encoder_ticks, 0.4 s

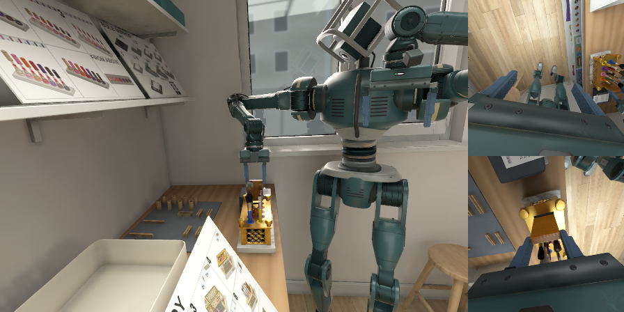R joints 86 90 -107 136 -109 66 23, 309 -321 189, 16 8 -98, -44 90 0, 54. L joints 111 34 -85 105 -69 101 -107, 402 112 432, 0 0 -100, 0 -100 0, 110. Torso joints 485. Base. Camera 1093 108 517, -81 -54 -24, -54 84 -6
3029,3074,830,3597,805,2804,2310,54,3308,2438,1077,3241,1263,3196,835,110,485,0,0,2048

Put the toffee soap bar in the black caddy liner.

2979,3044,799,3566,744,2744,2330,48,3308,2438,1077,3241,1263,3196,835,110,485,0,0,2048
